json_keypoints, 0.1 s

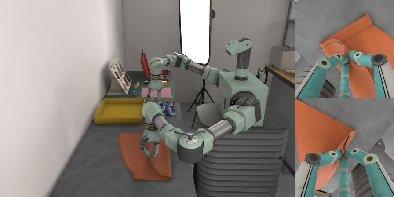R 464 -203 941, 0 -1 -100, -100 0 0, 4, tips 0 -14 145, 9 1 146, -7 1 146. L 474 211 827, -1 0 -100, 100 0 -1, 7, tips 0 17 145, -1 1 144, -14 -7 144. Base. Camera 440 1270 1542, 5 -93 -37, -100 -5 -2
{"right": {"points": [464.3, -202.3, 1061.0, 476.4, -203.0, 941.0, 452.1, -202.9, 941.0], "thumb": [0.0, -14.2, 145.2], "index": [9.4, 1.5, 145.9], "middle": [-6.6, 1.3, 146.2]}, "left": {"points": [475.6, 210.8, 947.3, 487.3, 210.7, 827.2, 460.7, 210.6, 827.5], "thumb": [0.0, 17.1, 144.9], "index": [-0.5, 0.6, 143.8], "middle": [-14.2, -7.5, 144.0]}, "base": [0.0, 0.0, 0.000]}

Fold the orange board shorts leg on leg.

{"right": {"points": [486.8, -201.2, 1051.7, 507.4, -201.9, 931.7, 466.3, -201.8, 931.7], "thumb": [0.0, 6.3, 132.6], "index": [-20.9, -12.4, 122.2], "middle": [21.9, -12.9, 121.7]}, "left": {"points": [485.1, 211.8, 941.8, 496.1, 211.4, 821.3, 464.9, 211.3, 822.5], "thumb": [0.0, -2.6, 134.4], "index": [-23.6, 13.9, 122.6], "middle": [9.9, 5.5, 127.9]}}
